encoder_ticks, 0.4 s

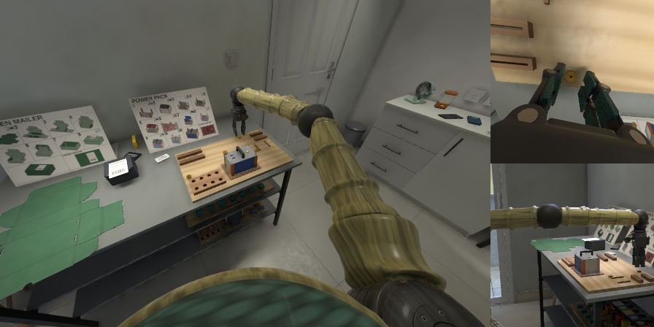R joints 95 24 76 49 101 85 -158, 1009 -240 70, -1 0 -100, -3 100 0, 36. Torso joints 563. Camera 131 -24 618, 71 -21 -67, -28 -96 0
3127,2321,2917,2605,3201,3010,255,36,563

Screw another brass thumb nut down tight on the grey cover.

3123,2319,2916,2601,3198,3003,253,36,563
